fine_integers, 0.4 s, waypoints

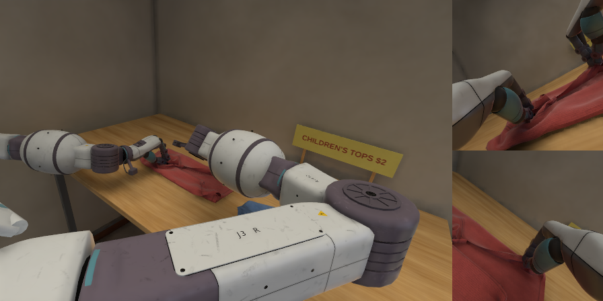R 829 -104 854, 29 2 -96, 96 3 29, 0, tips 19 52 153, 28 62 154, 6 61 155. L 797 131 832, 67 -10 -74, -74 3 -67, 0, tips 20 -47 154, 29 -62 155, 5 -60 155. Base. Camera 126 -459 1321, 81 38 -44, 47 -88 9
82881,-10444,85362,20342,21084,3242,0,1904,5153,15285,2798,6173,15432,603,6118,15487,79685,13147,83233,-17578,18769,-7770,0,1981,-4715,15432,2924,-6195,15462,519,-6036,15460,0,0,0

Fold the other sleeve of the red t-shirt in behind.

81528,-10280,84453,19794,18827,5064,0,2495,7842,14147,2895,4268,14615,705,5170,14970,79692,13170,83225,-17581,18760,-7768,0,2463,-7975,14118,2814,-4204,14630,654,-5142,15008,-12,0,2
